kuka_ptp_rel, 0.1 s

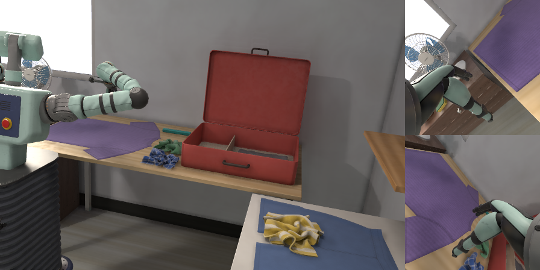R joints 62 96 -21 133 115 -97 84, 430 -270 282, 0 0 -100, 100 9 0, 81, tips 13 -10 103, 18 89 104, 3 90 105. L joints 20 99 2 129 99 -80 73, 447 338 211, 0 0 -100, -100 0 0, 81, tips 13 10 103, 18 -89 104, 3 -89 105. Torso joints 189. Base. Camera -1260 -1137 748, 93 21 -31, 24 -97 8

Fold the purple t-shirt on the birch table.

R: PTP_REL {A1 -1.43, A2 -0.05, A3 -0.78, A4 1.43, A5 -2.61, A6 0.85, A7 2.08}
R: SET_thumb({thumb_x 0.1, thumb_y 5.5, thumb_z 1.5})
R: SET_index({index_x 0.0, index_y -3.4, index_z 1.0})
R: SET_middle({middle_x 0.0, middle_y -2.4, middle_z 0.4})
L: PTP_REL {A1 2.91, A2 -2.14, A3 -3.24, A4 -0.34, A5 -0.47, A6 0.45, A7 -3.57}
L: SET_thumb({thumb_x 0.0, thumb_y -5.5, thumb_z 1.5})
L: SET_index({index_x 0.0, index_y 3.5, index_z 1.0})
L: SET_middle({middle_x 0.0, middle_y 1.6, middle_z 0.5})
